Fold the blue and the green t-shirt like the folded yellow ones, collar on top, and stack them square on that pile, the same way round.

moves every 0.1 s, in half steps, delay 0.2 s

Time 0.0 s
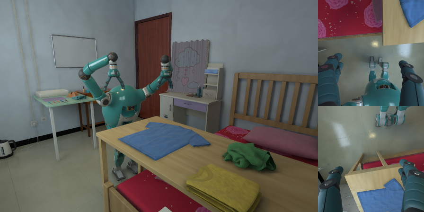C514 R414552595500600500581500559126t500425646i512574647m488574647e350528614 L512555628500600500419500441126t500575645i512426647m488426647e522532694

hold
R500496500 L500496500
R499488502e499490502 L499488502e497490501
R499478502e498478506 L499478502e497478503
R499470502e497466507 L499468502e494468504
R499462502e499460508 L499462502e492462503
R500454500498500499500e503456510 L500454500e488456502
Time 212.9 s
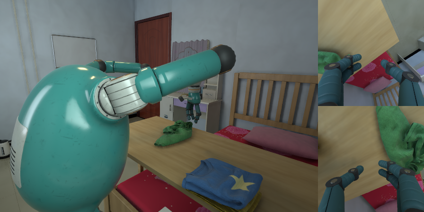C514 R546575477504600504469498595034t500474645i512525646m488525647e551500401 L493569561524595521495480598044t500531645i512471647m488470647e404511543

R461504527497486503500 L514512476485498505500t500490497i500508498m500508498
R460502529498484504500 L516512476485498505500t500497499i500502499m500503499
R463506528497484503500 L515514478483496504500t500493499i500506499m500506499
R466506525497486501500 L517514479483496506500t500503502i500498501m500498501
R468506526499486502500 L516514481487490505500
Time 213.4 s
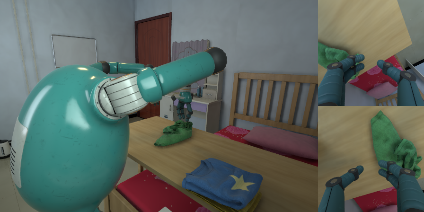C514 R535576484501600501457499590034t500474645i512525646m488525647e548501411 L497572554520598508494494600028t500523644i512477645m488477645e410513542

R473508524501488503500 L518514482491482505500
R473508524503488503500e490506520 L518514482495476507500
R476506522505490504500e491504516 L518512482497472507500t500501500
R476506522505490504500e492506514 L519514486500472506500
R476510521505490504500e495510513 L519516486500474506500
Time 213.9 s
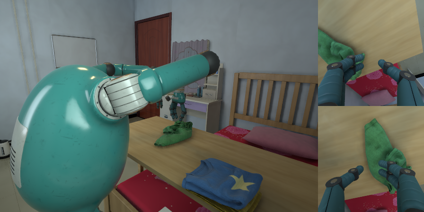C514 R527577491499600501446498584034t500474645i512525646m488525647e544504418 L502576548514599501479503598033t500525646i512476646m488476646e418516541

R477508519506490502500 L519512486498474506500
R481508516506490502500 L518512488498474506500
R482508517505490504500 L517512490498474506500
R485508515505490504500 L516512492498476506500
R487508512503492503500 L516512493498476506500e529500486
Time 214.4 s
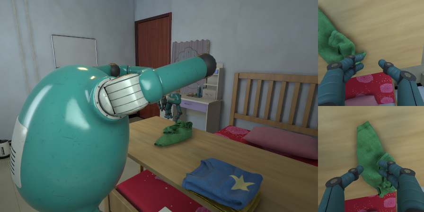C514 R521580496495600506438493578034t500474645i512525646m488525647e543506422 L507580545508600502454502589033t500526645i512476646m488476646e426517539

R490508509503492503500 L515510495498478506500
R493508508504492502500 L515510495498480506500
R493508508504492502500 L512512496498482504500
R493506506503494503500 L512508498498482504500
R497506503503496503500 L511506500498484504500
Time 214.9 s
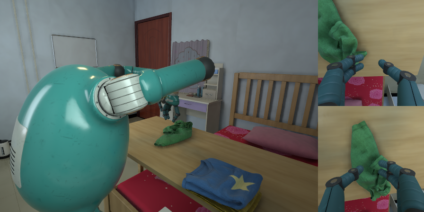C514 R518582499492599508433489573034t500474645i512525646m488525647e542509424 L510583543502600500438501578033t500526645i512476646m488476646e434518535

R499504502502498501500 L507504499
L503500499502498501500
hold
hold
R497500503499496497500t500503500i500497500m500497500 L496500505498494499500t500496500i500503500m500503500
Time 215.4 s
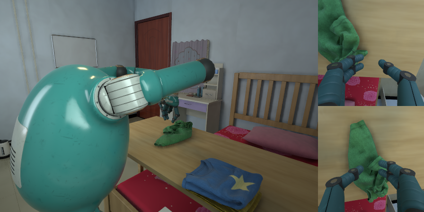C514 R517583500490599510431486571034t500474645i512525646m488525647e542510424 L513584543500600500430500571033t500526645i512476646m488476646e438519533

R495502507497494497500t500505499i500496499m500496499 L493498512499488497500t500494498i500503499m500504499
R492502510496492494500t500502500i500497500m500497500 L489498515501484498500t500497500i500502500m500503500
R492502510496492494500t500506499i500495499m500495499 L489498515501482498500t500494498i500504499m500505499
R494502510496492494500t500499500i500501500m500501500 L491496516499480497500t500488497i500509498m500509498
R494504510497492492500t500499501i500501501m500501501 L491496516500480496500t500499500i500501500m500501500
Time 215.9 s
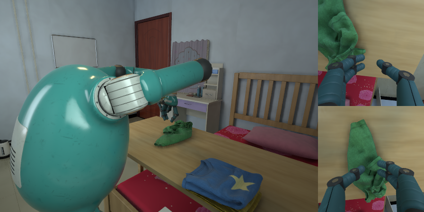C514 R515583501493600507427490567027t500477645i512522646m488522646e540510426 L511584545501600500424501564026t500522645i512478646m488479646e436519534

R493504512495490491500m500502501 L489496517500478496500t500504502i500499501m500498501
R493504512495490491500 L489496517499476497500i500496502
R490504513495490491500 L491496518499476497500m500497501
R490506513495490491500 L491498518500476496500e484490507
R492506514495488491500 L489498517500474496500
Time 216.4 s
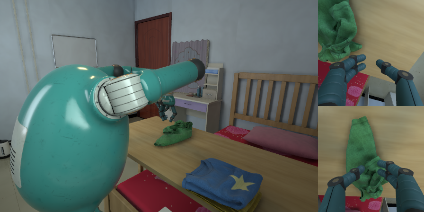C514 R514584504500600502421498561029t500477646i512523647m488522647e535510432 L508582550504600500412504547024t500521645i512480646m488480646e432519536

R492506514495488491500 L491496518502474496500
R492508514495488491500 L491498516500474496500
R495508513495488491500 L491500516500472496500
R495508513495490491500 L493500517500472496500
R494508515495492491500 L494500515500472496500
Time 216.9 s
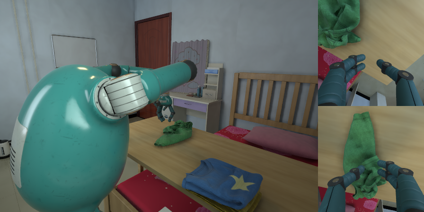C514 R511586508508600498415508552029t500477646i512523647m488522647e529512439 L506582555508600502403508524025t500522646i512479647m488479646e428517538

R494510515497492492500 L493500517498472495500
R494510515497492492500 L493500517498474495500
R497512514497492492500 L494498515498474495500
R497512514497492492500 L495498513500474496500
R497514512496492494500 L497500514500474496500
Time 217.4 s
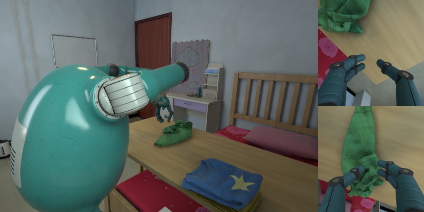C514 R510588511515599495412516545029t500477646i512523647m488522647e522514444 L504582559512599503401512500025t500522646i512479647m488479646e425517539

R497512512496492494500 L497502512499476493500
R497512512497492492500 L498500510499476493500
R497512512497494492500 L496500509500476496500e493492501
R497514512496494494500 L496500509499478497500
R498514510496494494500 L498500510500480496500
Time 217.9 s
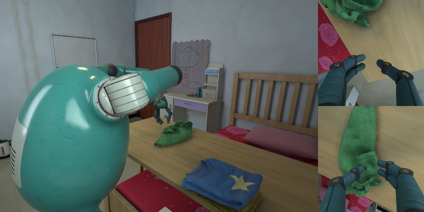C514 R509592515523597492410524537029t500477646i512523647m488522647e515518449 L503582562516599505405517474025t500522646i512479647m488479646e421517540

R498514510498494495500 L499500508500480496500
R499510508498494495500 L500500506500482496500
R499510508498494495500 L500500506499484497500
R499510508 L500500506499486497500
R500506504499498497500 L501500503499492497500
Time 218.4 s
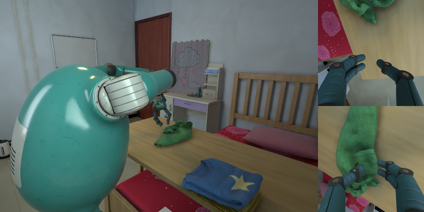C514 R509595517528596491410530531029t500477646i512523647m488522647e509521452 L503582565519598508412520456025t500522646i512479647m488479646e420516541

hold
hold
hold
R502506501
R502512501
R503516499
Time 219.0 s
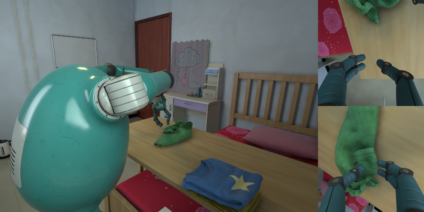C514 R509597518530595490410531530029t500477646i512523647m488522647e506523453 L503582565519598508415521452025t500522646i512479647m488479646e419517541

R504518500e499504502
R504520500e497506501
R503520499
R503518499
R503522499499500502500
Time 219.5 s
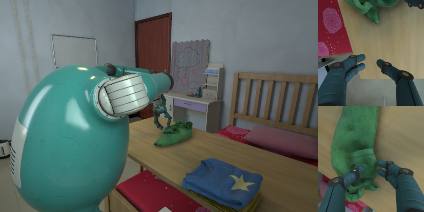C514 R510601518530595490410531530029t500477646i512523647m488522647e506525453 L503582565519598508415521452025t500522646i512479647m488479646e419517541

R502518501
R502512501
R500508500
hold
R500500500
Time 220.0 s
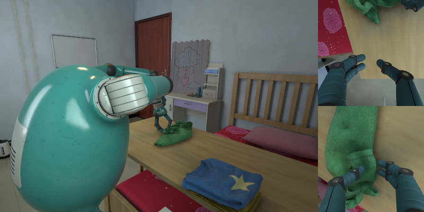C514 R511606518529595490410531530029t500477646i512523647m488522647e505529453 L503582565519598508415521452025t500522646i512479647m488479646e419517541

hold
Rt500505500i500495500m500495500
Rt500506500i500494500m500494500
Ri500494500
Rt500506500i500494500m500494500
Rt500506500i500494500m500494500
Rt500506500i500494500m500494500
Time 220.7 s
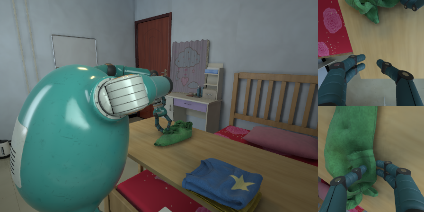C514 R511606518529595490410531530019t500482646i512518647m488518647e505529453 L503582565519598508415521452025t500522646i512479647m488479646e419517541

Rt500506500i500494500m500494500
Rt500506500i500494500m500494500
Rt500506500i500494500m500494500
Rt500506499i500493499m500494499
Rt500506499i500493499m500494499
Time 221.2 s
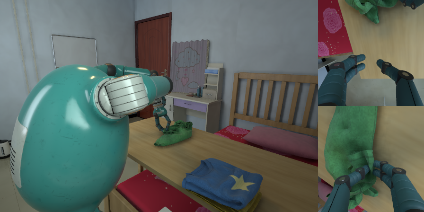C514 R511606518529595490410531530003t500490646i512510647m488510647e505529453 L503582565519598508415521452025t500522646i512479647m488479646e419517541

Rt500507499i500493499m500493499
Rt500502499
Rt500506497i500494497m500495497
Rt500514493i500488494m500489494
Rt500521490i500484492m500485493
Rt500521489i500483492m500484493
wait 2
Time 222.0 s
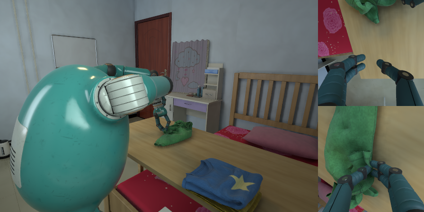C514 R511606518529595490410531530000t500493646i512505648m488505647e505529453 L503582565519598508415521452025t500522646i512479647m488479646e419517541

R501502498
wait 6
R500502500
hold
hold
hold
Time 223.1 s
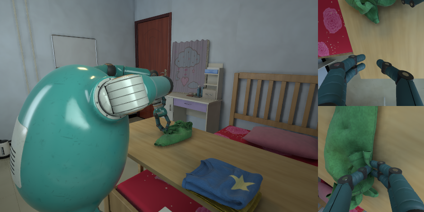C514 R511606518529595490410531530000t500493646i512505648m488505647e506529453 L503582565519598508415521452025t500522646i512479647m488479646e419517541

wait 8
R502490501502500501500
R503478499503498503500
R503472497501496507500
R505472493500496506500
R507474492500496506500
R509474493501494507500
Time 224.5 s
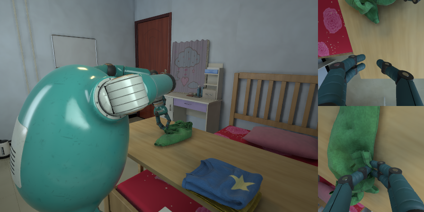C514 R511603518527596492408528529000t500493646i512505648m488505647e509526452 L503582565519598508415521452025t500522646i512479647m488479646e419517541

R513476488501488509500
R515478485503482510500e540470475
R519478480502478512500
R525478476502476512500
R531482472502474512500
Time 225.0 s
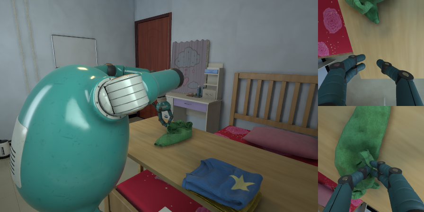C514 R514596515520598495404521520000t500493646i512505648m488505647e518519447 L503582565519598508415521452025t500522646i512479647m488479646e419517541

R534484471502474512500
R534488471502474512500
R533492472502474512500
R531496476501474507500
R528500479503474503500
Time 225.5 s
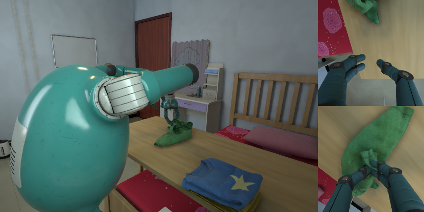C514 R522591508510599501401510496000t500493646i512505648m488505647e532515436 L503582565519598508415521452025t500522646i512479647m488479646e419517541

R526502483502472501500
R529500486502472501500e521496476
R529500486502474501500e518496477
R529502488502476501500e516500476
R527500492504476500500
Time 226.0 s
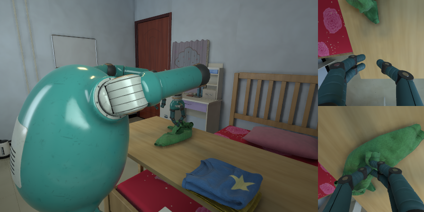C514 R530590503506600505405507471000t500493646i512505648m488505647e540515428 L503582565519598508415521452025t500522646i512479647m488479646e419517541

R527504492503478499500
R525504493502478501500
R524502495502480501500
R521504496502482501500
R517504496503486499500
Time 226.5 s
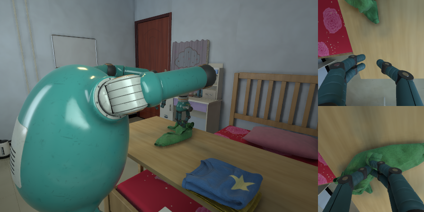C514 R538591500504600509414508450000t500493646i512505648m488505647e544516423 L503582565519598508415521452025t500522646i512479647m488479646e419517541

R510502496501492498500
R503500499500496500500
hold
hold
R500500500
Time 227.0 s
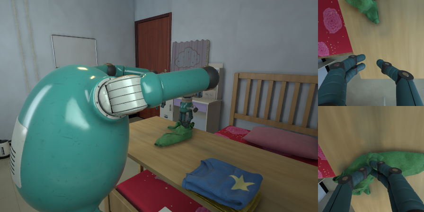C514 R541592499503599511420509441000t500493646i512505648m488505647e546517420 L503582565519598508415521452025t500522646i512479647m488479646e419517541

hold
L501500498
L509502489498496504500
L521502476498492506500
L531504467498492506500
L531506465496490505500
L533510462495488507500
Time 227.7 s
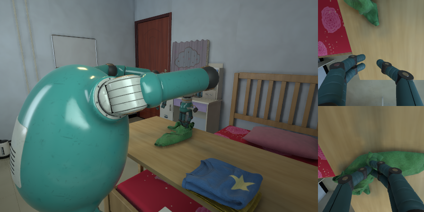C514 R541592499503599511420509441000t500493646i512505648m488505647e546518420 L505582563517598508416518449025t500522646i512479647m488479646e422517540

L533514462494488509500e550502479
L533518462494488509500e551504475
L530520463494488509500
L530520465497490507500
L526528468496490509500
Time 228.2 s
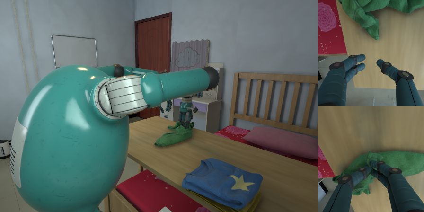C514 R541592499503599511420509441000t500493646i512505648m488505647e546518420 L514586552509599505421510440025t500522646i512479647m488479646e435518535

L524530473497488507500
L519532475497490507500
L515534478496492505500
L513530484497492503500
L507516492499496502500
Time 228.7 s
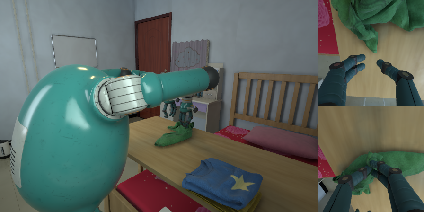C514 R541592499503599511420509441000t500493646i512505648m488505647e546518420 L520593544501600502427502432025t500522646i512479647m488479646e447524528

L503504497
L500500500
hold
Lt500504500i500497500m500497500
L500506500500498500500
L501514498500494500500t500503500m500497500
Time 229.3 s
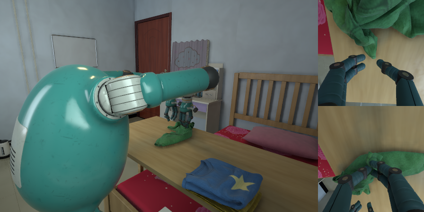C514 R541592499503599511420509441000t500493646i512505648m488505647e546517420 L522597542500600500429500430025t500522646i512479647m488479646e450527525

L503520499500492500500
L503522499500492500500
L503524499500492500500
L503524499500492500500
L503524497500492500500
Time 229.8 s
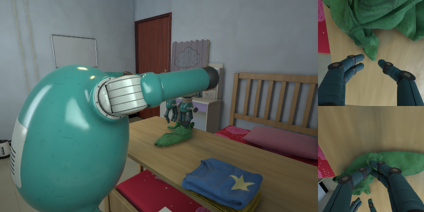C514 R541592499503599511420509441000t500493646i512505648m488505647e546518420 L523601541500600500433500426032t500525646i512476647m488476647e451529524

L502524496500492500500
L501524498500492500500
L503522499500492500500
L503520499500492500500
L503516499
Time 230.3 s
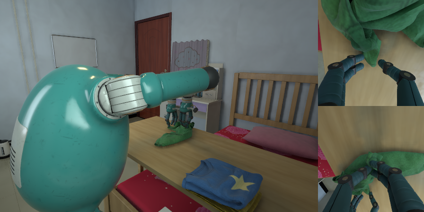C514 R541592499503599511420509441000t500493646i512505648m488505647e546518420 L523607541500600500439500421032t500525646i512476647m488476647e452533523

L500508500500498500500
L501502498
hold
hold
hold
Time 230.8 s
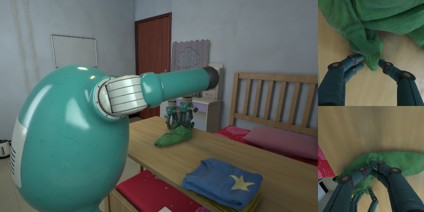C514 R541592499503599511420509441000t500493646i512505648m488505647e546518420 L524611540500600500442500419032t500525646i512476647m488476647e453535522

hold
hold
L500502500
L500506500
L500508500
L500508500
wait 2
Li500499501
Li500498501
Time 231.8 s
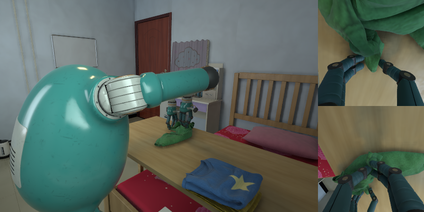C514 R541592499503599511420509441000t500493646i512505648m488505647e546518420 L524611541500600500442500419031t500525646i512477646m488476647e453536521

L498508499
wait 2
Lt500495500i500504501m500505500
L500506500
Lt500495500
Lt500495500i500505500m500505500
Lt500495500m500505500
Lt500495500i500504500m500505500
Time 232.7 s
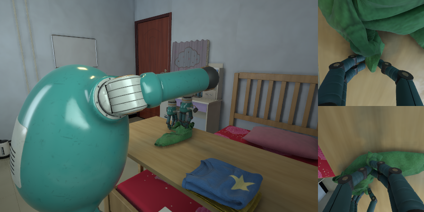C514 R541592499503599511420509441000t500493646i512505648m488505647e546518420 L524611541500600500442500419024t500521646i512479646m488480647e453536521

Lt500495500i500504501m500505500
Lt500495500i500504501m500505500
Lt500494500i500504501m500505500
Lt500494500i500505500m500505500
Lt500494500i500505500m500505500
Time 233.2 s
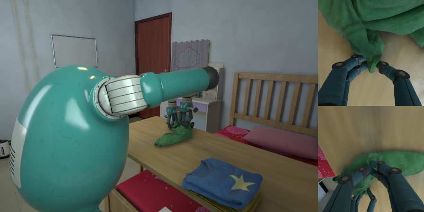C514 R541592499503599511420509441000t500493646i512505648m488505647e546518420 L524611541500600500442500419012t500515646i512485646m488487647e453536521

Lt500494500i500505500m500505500
Lt500494500m500505500
Lt500494499i500505500m500506499
Lt500493499i500505500m500507499
L499508502t500497499i500506500m500507499
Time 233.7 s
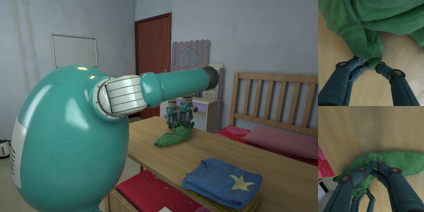C514 R541592499503599511420509441000t500493646i512505648m488505647e546518420 L524611540500600500442500419000t500508646i512490647m488492647e454536521

Li500506500
L499508502i500504499m500503498
Lt500489495i500506497m500508496
L498506499t500482492i500510495m500512494
Lt500477488i500514493m500516492
Lt500478489
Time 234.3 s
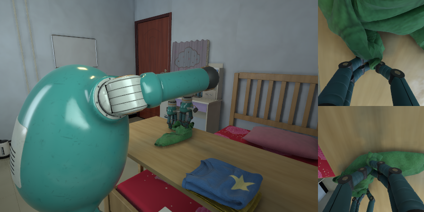C514 R541592499503599511420509441000t500493646i512505648m488505647e546518420 L524611540500600500442500419000t500508647i512493647m488495647e454536521

L499506502
hold
L500508500
hold
hold
hold
L499508502
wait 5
L499506502
hold
hold
L499508502
hold
hold
hold
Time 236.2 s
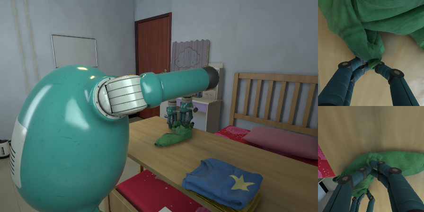C514 R541592499503599511420509441000t500493646i512505648m488505647e546518420 L524611540500600500442500419000t500507647i512493647m488495647e454536521

R507500499 L494496504501500498500
R515498495500498500500 L489484506502502496500
R518496492501496498500 L485472509500504496500
R517494490 L484466507500504496500
R517494490502496501500 L483468506500504496500
R517494490502496501500 L481468505500504496500
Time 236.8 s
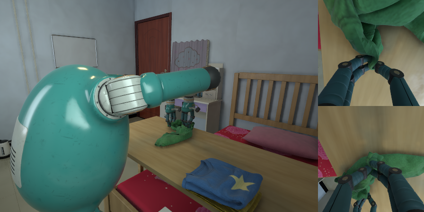C514 R544591498504599511421510440000t500493646i512505648m488505647e547517419 L521607542502600500440501420000t500507647i512493647m488495647e449533526

R517492490501496498500 L480466507500504496500
R517490490501496498500 L480464507500504496500
R516488487 L479464504500506496500
R517488485502496501500 L477464504500506494500
R515486485 L475462503500504494500e459470522
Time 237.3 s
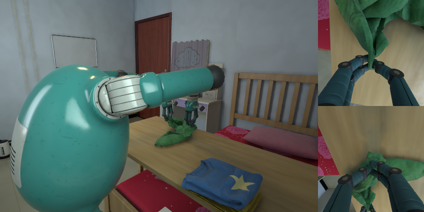C514 R549588495504599513423511437000t500493646i512505648m488505647e549516415 L516597544507600500437505422000t500507647i512493647m488495647e440527533

R514484482504496500500e510484476 L473462502500504494500e460470518
R512478481504496500500 L471462501500504496500
R513472479504496502500 L471458501499504493500
R510472476504498502500 L468462498499504493500
R509466473506498502500 L467460497500504494500
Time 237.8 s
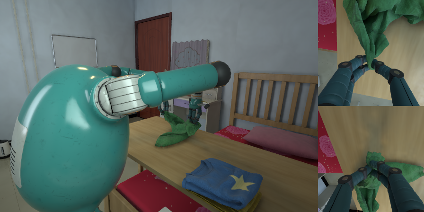C514 R553583491503599516425513435000t500494646i512504648m488505647e551513408 L509586544513599501434509425000t500507647i512493647m488495647e428519538

R507460473506496500500 L465456495500504494500
R505460472504496502500 L464456494500504494500
R502458473504496502500 L464456492500504494500
R502456475506496502500 L464456492500504494500
R502456475506496502500 L465456490499504493500e452474502
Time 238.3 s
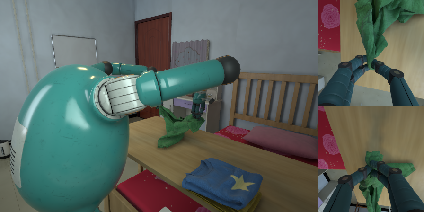C514 R555573483501598520427515433000t500494646i512504648m488505647e554509398 L500574543520598501432514428000t500507647i512493647m488495647e414513541

R500456474506498500500 L466454488499504493500
R495456474e498474462 L468454489500502494500
R494456474504500500500e497474464 L468452489500500496500
R491452475506500500500e497478460 L468452489500500496500
R488450471506500502500 L469450487500500496500
